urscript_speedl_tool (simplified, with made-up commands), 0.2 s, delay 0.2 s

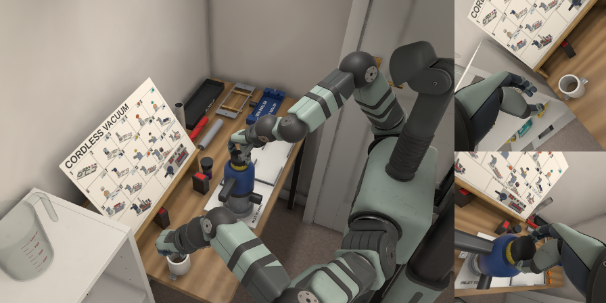R 34 836 801, 1 100 1, -62 0 79, 45, tips 11 10 104, 20 68 105, 5 67 105, -8 35 47. L -139 891 513, 1 100 0, 91 -1 -41, 26, tips 13 -20 105, 20 -58 106, 6 -58 105, -9 -34 55. Base. Camera 1092, 0 71 70, 100 0 0

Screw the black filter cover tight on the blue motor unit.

right: speedl(in_tool([-0.002, -0.001, -0.003, 0.00, 0.00, 0.00]), a=5)
right: rq_move(97)
right: set_thumb([0.004, -0.010, 0.000])
right: set_index([0.000, 0.015, 0.000])
right: set_middle([-0.001, 0.012, 0.001])
right: set_ring([0.000, 0.000, 0.000])
left: speedl(in_tool([0.000, 0.000, 0.000, 0.00, 0.00, 0.00]), a=5)
left: rq_move(173)
left: set_thumb([0.000, 0.000, 0.000])
left: set_index([0.000, 0.000, 0.000])
left: set_middle([0.000, 0.000, 0.000])
left: set_ring([0.000, 0.000, 0.000])
set_base([0.000, 0.000, 0.00])
